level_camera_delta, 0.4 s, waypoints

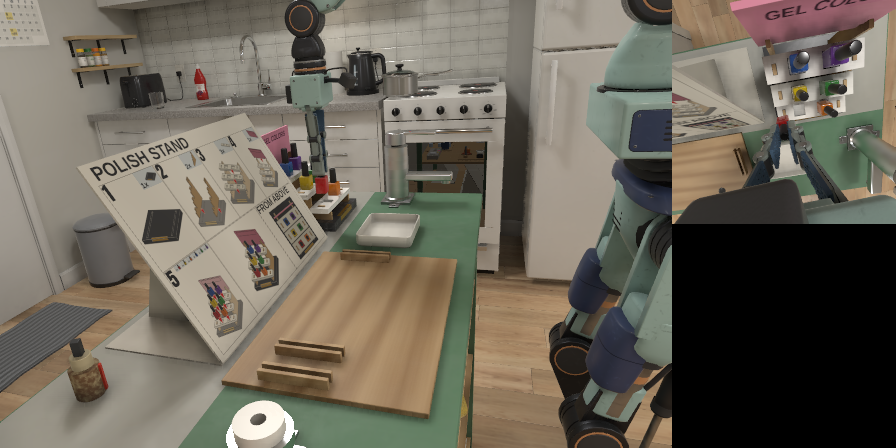R -53 231 966, 0 100 0, 23 0 97, 14. Base. Camera 376, -3 35 93, 100 8 0

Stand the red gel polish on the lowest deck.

R504518536500510500494 B500500500
